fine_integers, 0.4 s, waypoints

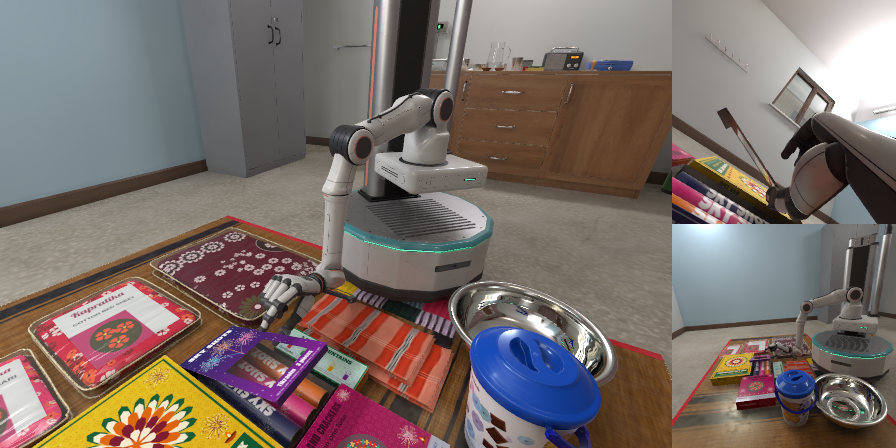R 410 -595 160, 58 -69 -43, 28 -33 90, 35, tips 21 27 177, 22 105 178, 9 62 105, -14 57 94, -30 56 85. Camera 987 -626 709, -86 28 -42, 30 95 2
41010,-59547,15977,19196,6984,4364,3501,2146,2721,17658,2156,10534,17843,872,6170,10549,-1428,5713,9356,-3044,5565,8486

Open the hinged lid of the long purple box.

40825,-59920,16666,19467,7007,4419,3451,2145,2778,17714,2145,10487,17842,864,6178,10620,-1465,5677,9362,-2948,5514,8485
